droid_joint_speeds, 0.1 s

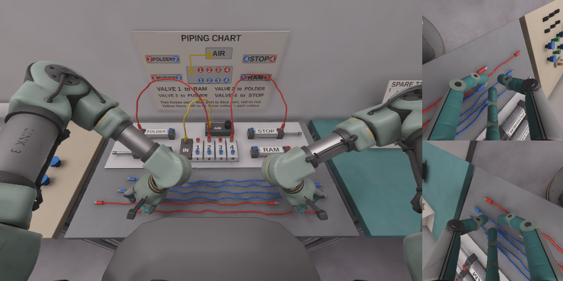R joints 90 34 -131 131 107 -115 56, 322 -307 99, -1 -57 -82, 8 82 -57, 21, tips 0 -18 147, 16 9 146, -16 9 146. L joints 93 17 -133 127 113 -107 60, 324 231 100, 0 58 -81, -8 81 58, 21, tips 0 19 146, 16 -9 147, -16 -9 146. Torso joints 459. Base. Head 0 50. Camera 104 0 670, 64 0 -77, 0 -100 0

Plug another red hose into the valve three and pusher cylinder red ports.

[-0.46, 0.10, 0.14, -0.26, -0.15, -0.39, -0.06, 0.85, 0.000, 0.000, 0.000, 0.000, 0.000, 0.000, 0.000, 0.000, 0.000, -0.35, -0.20, -0.04, -0.35, 0.03, -0.22, -0.03, 0.85, 0.000, 0.000, 0.000, 0.000, 0.000, 0.000, 0.000, 0.000, 0.000, -0.003, 0.000, 0.000, 0.00, 0.00, 0.00]
